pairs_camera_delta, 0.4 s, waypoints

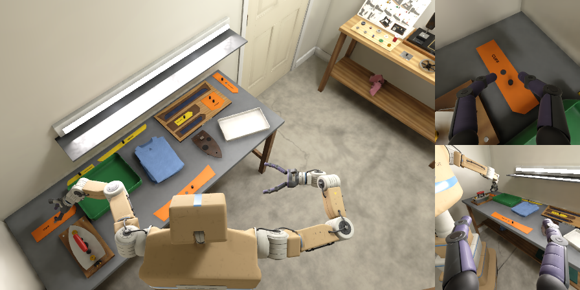R 233 155 1482, -98 -1 21, 12 -83 54, 126, tips 0 -74 146, 0 74 147. L -852 358 1653, -68 51 53, -24 -83 50, 38, tips 0 27 146, 0 -27 146. Base. Camera 1684, 0 -52 -86

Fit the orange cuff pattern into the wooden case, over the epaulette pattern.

R: position x=+2 y=-2 z=+3 rotation rx=+0.0 ry=-0.1 rz=+0.0 | L: position x=+2 y=-2 z=+1 rotation rx=-0.1 ry=-0.1 rz=+0.0 grip=+1 thumb thumb_x=+0 thumb_y=+0 thumb_z=+0 index index_x=+0 index_y=-1 index_z=+0 | base forward=-5 left=+4 turn_left=+0.2
